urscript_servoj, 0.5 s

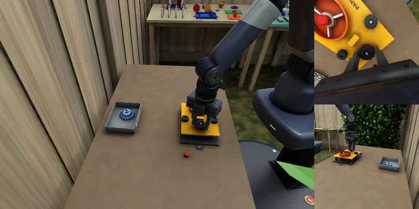R joints -6 37 104 0 39 -40, 443 42 70, 0 0 -100, -72 69 0, 41. Torso joints 449. Base. Camera 671 557 617, -10 -76 -64, -99 14 -2
servoj([-0.1098, 0.6452, 1.8112, -0.0022, 0.6838, -0.6943])
rq_move(159)
set_torso([0.449])
set_base([0.000, 0.000, 0.0000])

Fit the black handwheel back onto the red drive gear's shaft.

servoj([-0.1107, 0.6682, 1.8134, -0.0022, 0.6589, -0.6931])
rq_move(181)
set_base([0.000, 0.000, -0.0003])
